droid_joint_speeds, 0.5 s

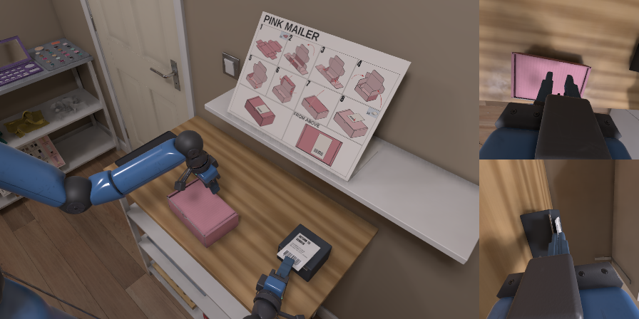R joints 22 7 68 -86 42 -11, 639 -284 940, 93 34 -14, 14 2 99, 0. L joints -20 28 82 -6 -95 19, 625 42 998, 27 0 -96, 0 -100 0, 26. Torso joints 779. Base. Camera 223 -558 1808, 47 54 -70, 75 -66 0

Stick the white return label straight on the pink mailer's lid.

[0.03, -0.09, 0.28, -0.20, 0.02, 0.27, 1.00, 0.00, 0.01, -0.02, 0.00, 0.01, 0.00, 0.72, 0.000, 0.000, 0.000, 0.000]
